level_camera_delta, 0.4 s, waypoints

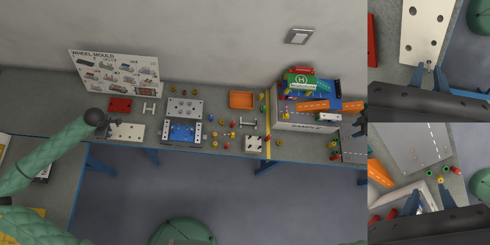R 792 1075 365, 0 100 0, -27 0 -96, 44. L -382 1190 389, 0 100 0, -10 0 -99, 24. Base. Camera 1248, 0 94 35, 100 0 0

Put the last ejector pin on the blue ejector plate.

R500500500 L500500500500500500476 B500500500
